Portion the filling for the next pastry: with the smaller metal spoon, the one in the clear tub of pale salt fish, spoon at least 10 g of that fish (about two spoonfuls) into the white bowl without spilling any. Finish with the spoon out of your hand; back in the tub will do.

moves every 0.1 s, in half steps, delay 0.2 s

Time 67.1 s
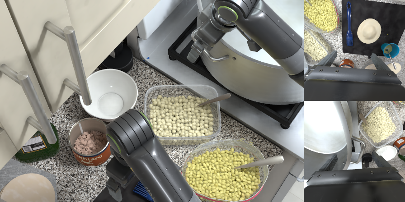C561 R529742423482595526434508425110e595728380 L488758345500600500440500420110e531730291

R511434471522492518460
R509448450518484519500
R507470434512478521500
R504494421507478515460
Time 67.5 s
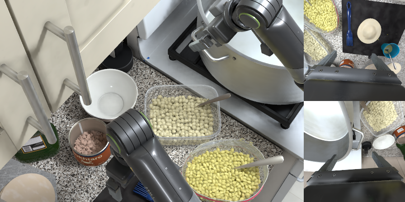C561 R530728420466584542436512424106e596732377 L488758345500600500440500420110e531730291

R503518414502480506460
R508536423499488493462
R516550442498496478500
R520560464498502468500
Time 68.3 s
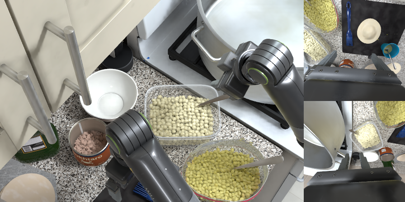C561 R535743396473588539450522416032e596744348 L488758345500600500440500420110e531729291

R525568509507500474500
R519554508505498481500
R512534506504500486500
R508516504
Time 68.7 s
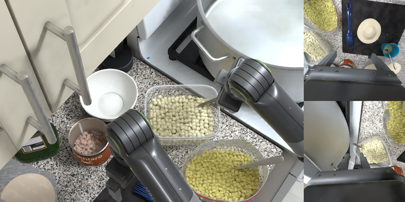C561 R541758398493590543457537418032e598747342 L488758345500600500440500420110e531730291

hold
hold
hold
hold
hold
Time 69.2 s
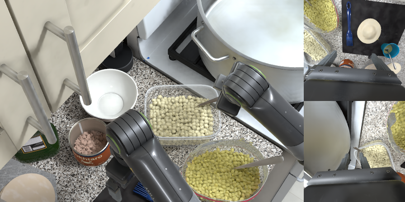C561 R542762399497589545458540418032e599747341 L488758345500600500440500420110e531730291

R503498498
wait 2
R502500499
R505516503498498504500
R506532508497496510500
R505536509499494511500
R503534510501494512500
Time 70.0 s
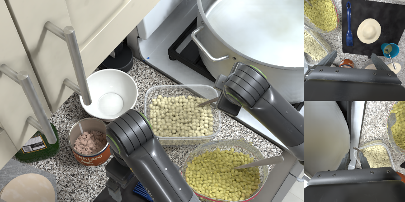C561 R542763399496590544458539418032e601748342 L488758345500600500440500420110e531729291

R501526507503494510500
R498520504502496509500
R498514501503498508500
R498510501504496505500
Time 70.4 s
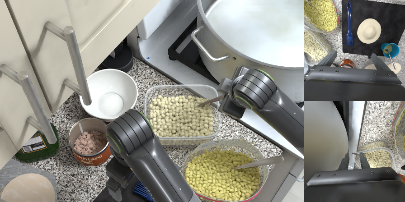C561 R542771402487589544459536416032e607751342 L488758345500600500440500420110e531730291

R499506496500494503500
R501504489494490502500
R501504482491484502500
R500508477488478504500
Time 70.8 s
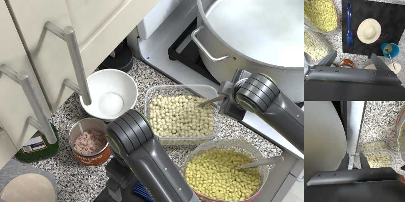C561 R542774402482588545460535415032e609753341 L488758345500600500440500420110e531729291

R499510476487476503500
R499508476487478503468
R498506478490482503500
R500504484494488502500
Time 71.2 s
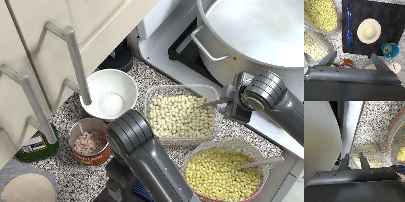C561 R541776398474590534473527408032e613754342 L488758345500600500440500420110e531729291

R501502492496494501500
hold
hold
hold
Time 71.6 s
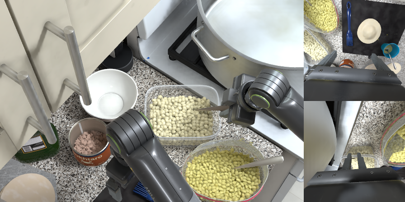C561 R541777395470592526482521404014e615754343 L488758345500600500440500420110e531729291

hold
hold
hold
hold
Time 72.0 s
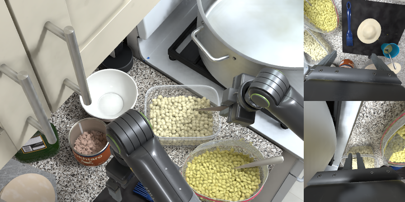C561 R541777395470592525482521404013e615754344 L488758345500600500440500420110e531729291

hold
hold
hold
hold
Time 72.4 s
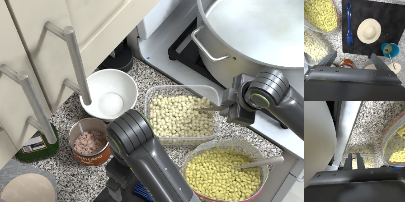C561 R541777395470592526482521404013e615754344 L488758345500600500440500420110e531729291

hold
hold
hold
hold
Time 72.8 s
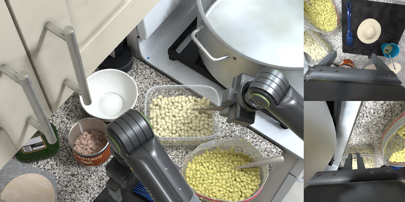C561 R541777395470592526482521404013e615754344 L488758345500600500440500420110e531729291

hold
hold
hold
hold
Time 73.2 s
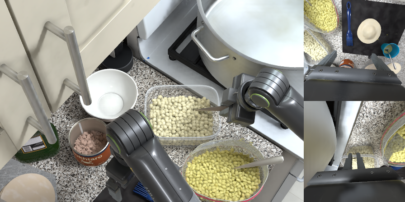C561 R541777395470592526482521404013e615754344 L488758345500600500440500420110e531729291

hold
hold
hold
hold
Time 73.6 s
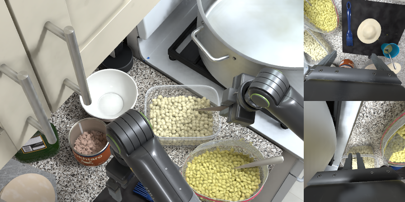C561 R541777395470592526482521404013e615754344 L488758345500600500440500420110e531729291

hold
hold
hold
hold
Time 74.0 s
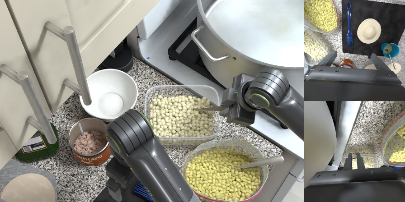C561 R541777395470592526482521404013e615754344 L488758345500600500440500420110e531729291

hold
hold
hold
hold
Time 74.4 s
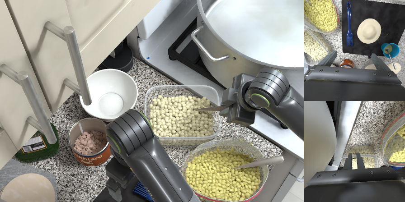C561 R541777395470592526482521404013e615754344 L488758345500600500440500420110e531729291

hold
hold
hold
R502494493497502500500
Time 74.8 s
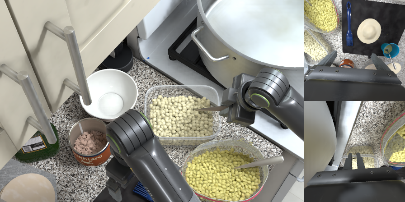C561 R541777395470592526482521404013e615754344 L488758345500600500440500420110e531729291

R504490489494504499500
R504488486492506499500
R503486485490508500500
R500486484488508501500
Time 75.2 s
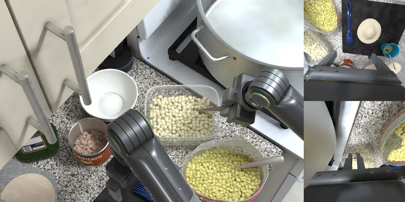C561 R541776394471592524480519404013e614754344 L488758345500600500440500420110e531729291

R496488485488508504500
R489494489490508510500
R484500492493508513500
R485502494495506517500
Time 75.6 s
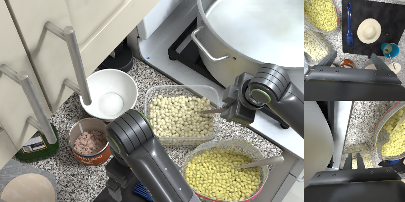C561 R541774391471594518474511404013e613753345 L488758345500600500440500420110e531729291

R488502494499504521500
R492500493501502524500
R496498495503500526500
R498496497505500526500
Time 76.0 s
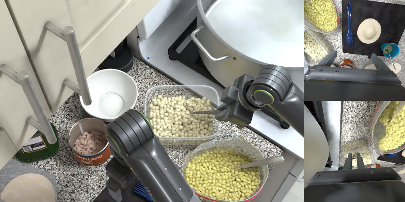C561 R537774390460590517468503405013e615754344 L488758345500600500440500420110e531729291

R499496498507498528500
R497494500508498527500
R498492501508498527500
R496488501509498524500
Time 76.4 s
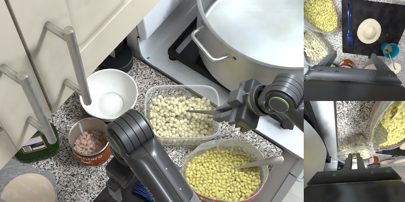C561 R536774390443580519468500405013e624757340 L488758345500600500440500420110e531729291

R494486502509498524500
R488480504507498522500
R482472506506498521500
R481472505506498518500
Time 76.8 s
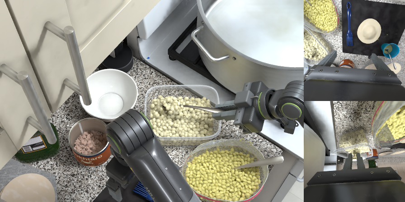C561 R535772390429566523469500405013e630759336 L488758345500600500440500420110e531729291

R484476505506498513500
R491486502
R499494498
hold
